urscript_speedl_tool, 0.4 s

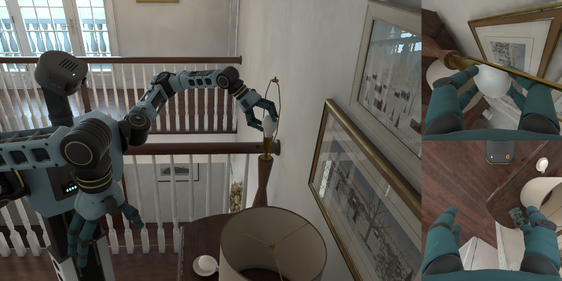R -203 498 458, 0 100 0, 68 0 73, 112, tips 19 -66 131, 19 66 131, -19 66 131, -19 -66 131. L 219 542 1058, 69 66 -30, 61 -75 -25, 42, tips 20 30 131, 19 -29 131, -19 -30 131, -19 33 132. Camera 1973, 1 51 86, 100 -1 0

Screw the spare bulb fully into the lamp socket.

speedl(in_tool([-0.001, -0.001, 0.000, 0.00, 0.00, 0.00]), a=5) # right
rq_move(0) # right
set_thumb([0.000, 0.000, 0.000]) # right
set_index([0.000, 0.000, 0.000]) # right
set_middle([0.000, 0.000, 0.000]) # right
set_ring([0.000, 0.000, 0.000]) # right
speedl(in_tool([-0.001, 0.000, 0.000, 0.00, 0.00, 0.00]), a=5) # left
rq_move(192) # left
set_thumb([0.000, 0.000, 0.000]) # left
set_index([0.003, -0.003, 0.000]) # left
set_middle([0.003, -0.002, 0.000]) # left
set_ring([0.003, 0.002, -0.001]) # left
